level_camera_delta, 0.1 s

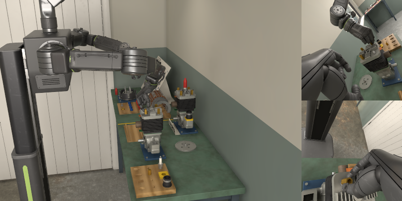R -35 539 1382, 20 97 -13, -83 24 51, 4, tips 13 26 105, 13 49 106, 6 36 62, -9 34 55, -18 33 50. L -83 462 1632, 17 95 -26, -51 31 80, 18, tips 14 -18 90, 14 -60 91, 5 -36 62, -8 -34 55, -18 -32 50. Base. Camera 776, -1 34 94, 100 2 0

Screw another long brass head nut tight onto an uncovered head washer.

R500501501500502500496t502518493i503482492m500500497r500500497l501500498 L500500500500500500501t500500500i500500500m500500500r500500500l501500500 B500500500
